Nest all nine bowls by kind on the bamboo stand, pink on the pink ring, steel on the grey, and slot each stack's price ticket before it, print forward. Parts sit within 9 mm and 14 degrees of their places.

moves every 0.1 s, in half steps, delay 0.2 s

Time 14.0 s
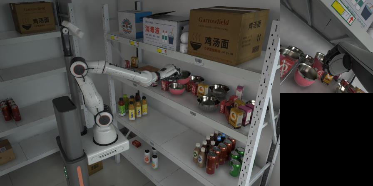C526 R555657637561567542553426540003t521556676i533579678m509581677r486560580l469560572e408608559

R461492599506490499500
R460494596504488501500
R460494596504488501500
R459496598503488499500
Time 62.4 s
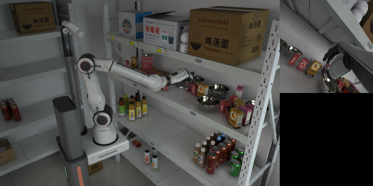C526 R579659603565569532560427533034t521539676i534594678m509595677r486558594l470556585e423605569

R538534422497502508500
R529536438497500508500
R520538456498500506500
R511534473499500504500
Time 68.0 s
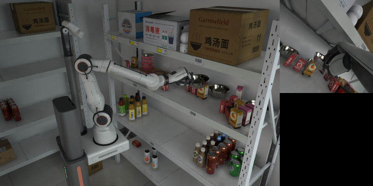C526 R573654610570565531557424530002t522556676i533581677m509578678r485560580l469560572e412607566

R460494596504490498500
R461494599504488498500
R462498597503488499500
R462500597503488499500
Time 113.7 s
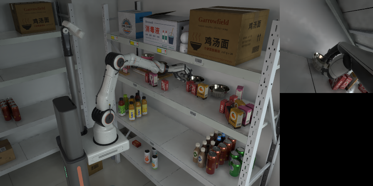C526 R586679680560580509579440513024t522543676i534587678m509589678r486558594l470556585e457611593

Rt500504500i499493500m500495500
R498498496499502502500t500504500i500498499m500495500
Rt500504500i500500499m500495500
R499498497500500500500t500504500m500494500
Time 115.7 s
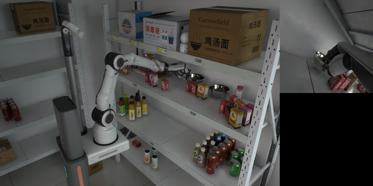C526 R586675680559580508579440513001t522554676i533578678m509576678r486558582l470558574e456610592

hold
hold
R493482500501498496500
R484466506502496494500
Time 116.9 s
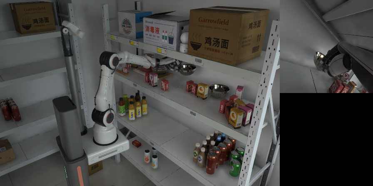C526 R567660695568571518568430520001t522554676i533578678m509576678r486560580l469559572e447607588

R429468561502484494500
R430470562502484494500
R429472563502484494500
R430476566502484497500
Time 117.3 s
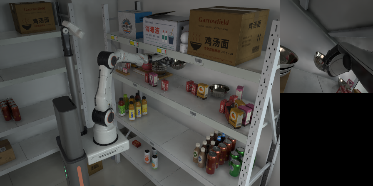C526 R552653709569567526562426527001t522554676i533578678m509576678r486560580l469559572e444607589

R430482566501484498500
R431488564501484498500
R437498562501484503500
R445506557498484506500
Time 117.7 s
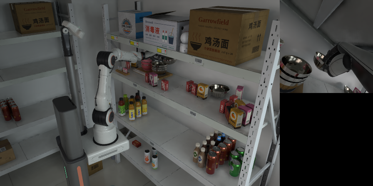C526 R536649724568566533557425533001t522554676i533578678m509576678r486560580l469559572e442608593

R459516547496486509500
R472526534493490510500
R487534520493494510500
R494540508494496508500
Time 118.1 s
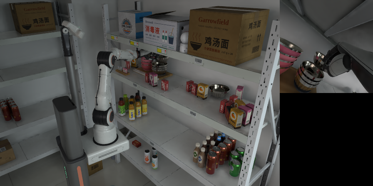C526 R525652737561570537557429541001t522554676i533578678m509576678r486560580l469559572e442609597

R497532501498498506500
R498522496499498504500
R501508496
hold
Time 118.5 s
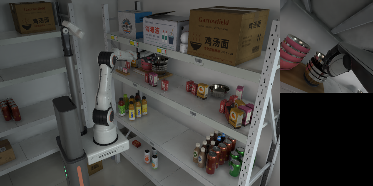C526 R524660739556575536560434545001t522554676i533578678m509576678r486560580l469559572e443610599

Rt501512496i499493497r499501499
hold
R499500497t500509497i499495498m499494497
Rt500503499i499498500m500498499r501500500
Rt500499500i500501500m500501500
Ri500501500m500501500
Rt500498500i500502500m500502500
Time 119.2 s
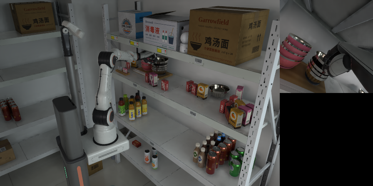C526 R524661739555575536560434545003t522554675i533579678m509577678r486560580l469559572e443610599

Rt500497500i500502500m500502500
Rt500492501i500506500m500507500r499499502l500499502
Rt499483501i500511500m500514500r500496504
Rt499478502i500511501m500514500r500498508l501498507
Rt499477502r500499506l501498505
Rt499481502i500503500r500500504
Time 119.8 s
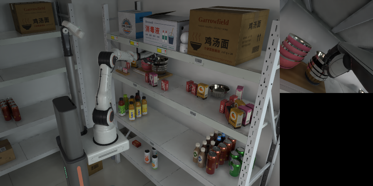C526 R524661739555575536560434545019t522548675i533589678m509588678r486558583l469558574e443610599

Rt499484502r500500503l501498504
hold
Rr499500503l501499503
R504506498t500493501r499500503l500500502
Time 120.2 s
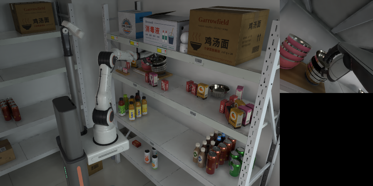C526 R523660739555575536560434545039t521534676i533594678m509594678r486557589l470555581e443610599

Rt500496501r500500503
R502502497t500498501l500501502
R501486498501500498500t500499501
R501470496503500495500t500500501r500500501
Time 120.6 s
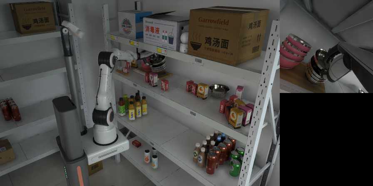C526 R523660739555575536560434545042t521530677i533594678m509594678r486557593l470555584e443610599

R503458485506500492500t500502500
R508456474508498491500t500504500
R520462458509494489500t500507499
R535476444509492489500t500507499
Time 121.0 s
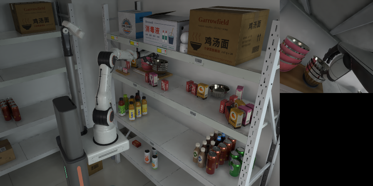C526 R524654738558572538558431544042t521531678i533594678m509594678r486557594l470555585e442609596

R546486430509492489500
R555494421509492489500
R558498416507494493500
R562500414506494494500
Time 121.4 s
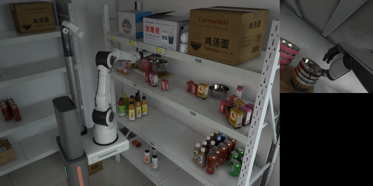C526 R533649726561564546549424542034t521538677i533594678m509594678r486557594l470555585e441606584

R563500412504496493500
R565504413503496495500
R565502413502498494500
R566502414501498496500
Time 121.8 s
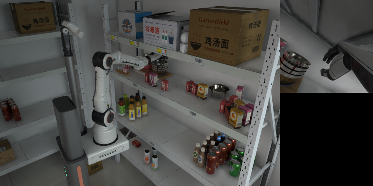C526 R546649708562559551543420541034t521538677i533594678m509594678r486557594l470555585e439604576

R565502416499498497500
R566502414499498497500
R565500416501498498500
R567500417501498498500
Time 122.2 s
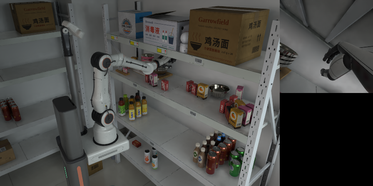C526 R561650690562557553540418541034t521538677i533594678m509594678r486557594l470555585e439604572

R567500417499496497500
R568500416498496499500
R570500417499494502500
R569498418499492502500
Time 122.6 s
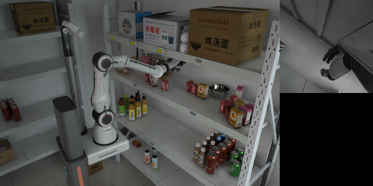C526 R575651672562556555537418543034t521538677i533594678m509594678r486557594l470555585e443604573

R569500418496492502500
R571498418496492502500
R571498418497490505500
R571500418497488505500
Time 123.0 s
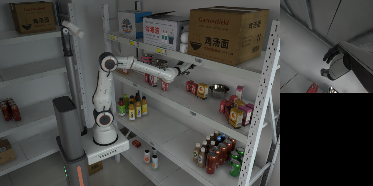C526 R590651655557558558536419547034t521538677i533594678m509594678r486557594l470555585e453606573

R572502421496486507500
R571504422496486507500
R574508422493484507500
R573514423492484509500
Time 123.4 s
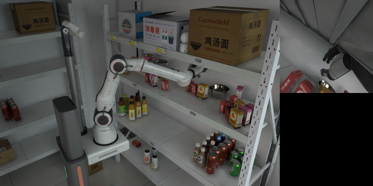C526 R606652638548563561534423553034t521538677i533594678m509594678r486557594l470555585e470612570

R569526433491484511500
R561536444491484511500
R548540460490488508500
R534540474492492504500
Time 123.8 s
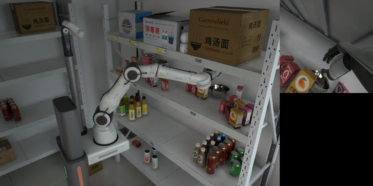C526 R621658622534571562532430563034t521538677i533594678m509594678r486557594l470555585e492626564

R518530488493496503500
R509524494496498502500
R501510498
hold
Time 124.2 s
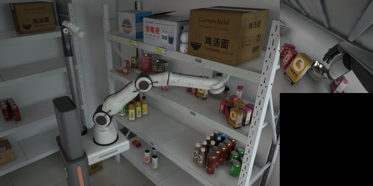C526 R627666617527576559531435569034t521538677i533594678m509594678r486557594l470555585e501635562

hold
hold
hold
hold
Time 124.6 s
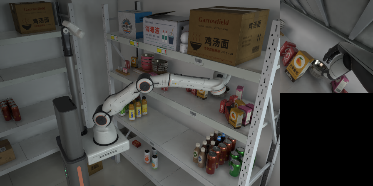C526 R628668617527576559531435569034t521538677i533594678m509594678r486557594l470555585e501635562

hold
R495498504
hold
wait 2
R492510494t500502500i500498500m500497500
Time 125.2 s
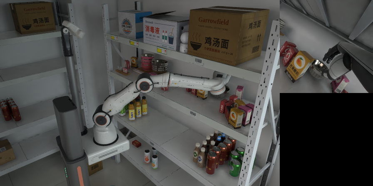C526 R628668617527576559531435569034t521538677i533594678m509594678r486557594l470555585e501635562

R487526491t500504500i500495500m500494500
R486540488t500504500
R488546492t500504500i500495500m500494500
R492544494t500504500i500495500m500494500
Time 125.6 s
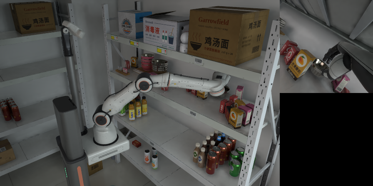C526 R626671616527576559531435569028t521541677i533590678m509590678r486557594l470555585e500634562

R496534499500498500500t500504500i500495500m500494500
R497520501t500504500i500495500m500494500
R497512501t500504500i500495500m500495500
Rt500504500i500495500m500495500
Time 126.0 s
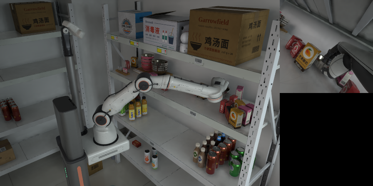C526 R625680615527576559531435569016t522546677i533584678m509583678r486557594l470555585e501635561

Rt500504500i500495500m500495500
Rt500504500i500495500m500495500
Rt500505500i500494500
Rt500505500
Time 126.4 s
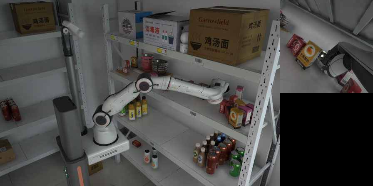C526 R625681615527576559531435569005t522551677i534578678m509576678r486557594l470555585e501635561

Rt500505500
Rt499505500
Rt500502499i500499499m500499499
Rt500506498i499496499m500496499r500500498l500500498
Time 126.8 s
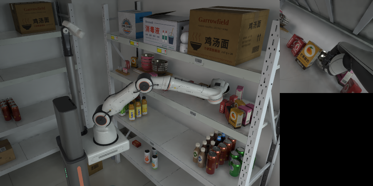C526 R625681615526576559531435570000t522557677i534573678m509573678r486557594l470555585e501635561

R497496501t501512495i498494497m500494497r500500496l501500496
R497488501t501512496i498494498r500500496l501501496
R497480501t500504499i500499499m500499499r500500496l502501496
R496474499t500501500i500499500r500500496l501501496
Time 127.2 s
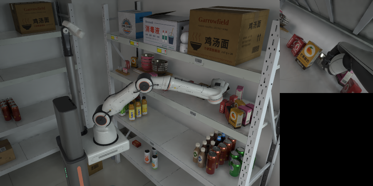C526 R625681615526576559531435570000t521559676i533572678m509572677r486557591l470556582e501635561

R496472499m499500500r500500496l500500497
R498478499r499501497l499501498
R497486501r499502498
Rr499501500
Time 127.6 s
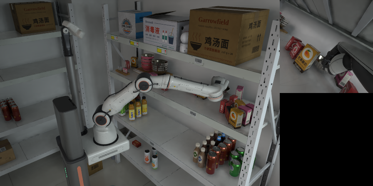C526 R625676615527576559531435570000t521558676i533573678m509572677r486557586l470557578e500634561

Rl501500501
hold
hold
R502484504503500499500t500500499i500501500m501501500r500500501
R506470509t500492500i501507500m501509500r500500503l500500502
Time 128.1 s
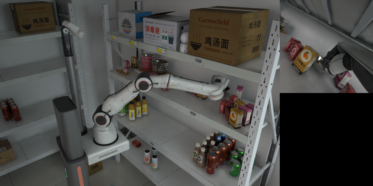C526 R625675615526576559531435570000t521558676i533573678m508572677r486558586l470557578e500634562

R509460516504500498500t500484501i501515501m500516501l501498504
R509454518505500496500t500482501i500516501m500518501r500500503l501498505
R511456519504500498500i500515500m500513500r500500503l501498504
R511466519r500500503l500500503
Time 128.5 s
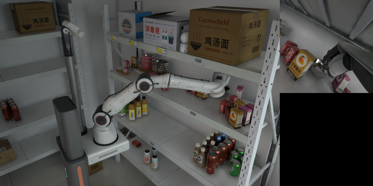C526 R628668618527574561530433568021t521544677i534586679m509588678r486558589l470556582e502636562

R508488517497500501500r500500503
R506506513494502501500r500499502
R502516508
R498520503r500499501
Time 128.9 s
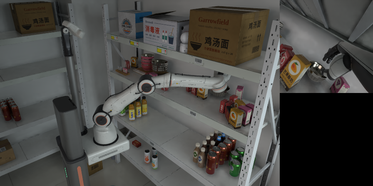C526 R630665622527575560531434569034t521539677i534594678m509594678r486558593l469556585e504638564

R497510501500500500500
R497500501
hold
hold
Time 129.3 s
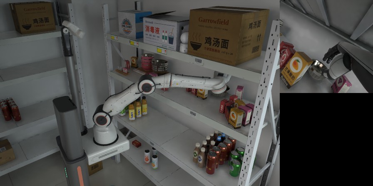C526 R630667622526576560531435569034t521538677i534594678m509594678r486557594l469556585e504638564

hold
R505524496498496499500t500505500i499494500m500496500
R512550493498490499500
R512562493t500505500i500494500m500496500
R505550496502496501500t500504500i500494500m500496500
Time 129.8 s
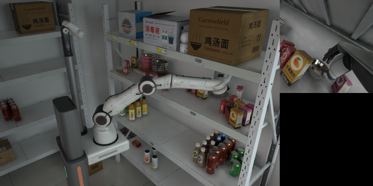C526 R632673622525576560528435571027t522542677i533590678m509591678r486557594l469556585e508643564

R496530499t500504500i500495500m500496500
R496516499t500504500i500494500m500496500
R496504499t500505500i500494500m500496500
R497500501t500505500i500494500m500496500
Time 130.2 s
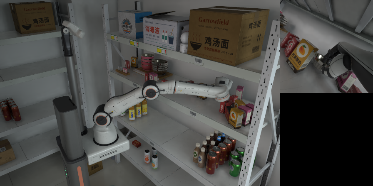C526 R632681621523576561527435571016t522547677i534583678m509586678r486557594l469556585e510647563

Rt500505500i500494500m500496501
Rt500505500i500499499m500495500
Rt499505500m500495500
Rt499500500m500494500
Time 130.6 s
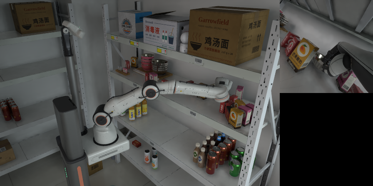C526 R632681621523576561527435571006t522552677i534578679m509581678r486557594l469556585e510647563

Rt500503498i499497499m500499499
Rt501510496i499494498m499496497r500501497l501500498
Rt502517495i498492498m499495496r500500496l501501496
Rt502517495i498492498m499493497r500500496
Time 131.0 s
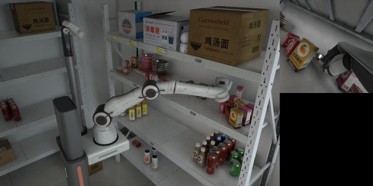C526 R632681621523576560527435571004t521553676i533578678m509579678r486557593l470556584e510647563

Rr500500496l501501496
Rt502515495i499492497m500493497r500500496l501501497
R496488499r500501496l501501497
R496480499r500501496l500501497
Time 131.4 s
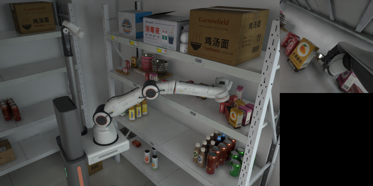C526 R632681621523576560528435571002t521555676i533577678m509579678r486557588l470557579e510647563

R498472499
R498470499r500501496l500501497
R497476501
R496486499r499501497l500501497
